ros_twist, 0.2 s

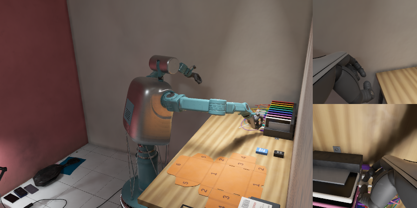R 702 -398 82, 99 2 -12, -12 14 -98, 1, tips 15 35 106, 19 58 109, 7 45 63. L 535 126 249, 47 -40 -79, -64 -76 0, 6, tips 18 -32 107, 18 -62 108, 6 -43 74. Base. Camera -481 -1618 804, 32 89 -34, 93 -35 -5

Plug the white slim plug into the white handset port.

right_twist: {linear: {x: 0.002, y: -0.006, z: -0.006}, angular: {x: -0.23, y: -0.19, z: 0.00}}
right_gripper: {position: 0.000}
right_thumb: {thumb_x: 0.000, thumb_y: 0.000, thumb_z: 0.000}
right_index: {index_x: 0.000, index_y: 0.000, index_z: 0.000}
right_middle: {middle_x: 0.000, middle_y: 0.000, middle_z: 0.000}
left_twist: {linear: {x: 0.000, y: 0.000, z: 0.000}, angular: {x: 0.00, y: 0.00, z: 0.00}}
left_gripper: {position: 0.005}
left_thumb: {thumb_x: 0.000, thumb_y: 0.000, thumb_z: 0.000}
left_index: {index_x: 0.000, index_y: 0.000, index_z: 0.000}
left_middle: {middle_x: 0.000, middle_y: 0.000, middle_z: 0.000}
cmd_vel: {linear: {x: 0.000, y: 0.000}, angular: {z: 0.00}}
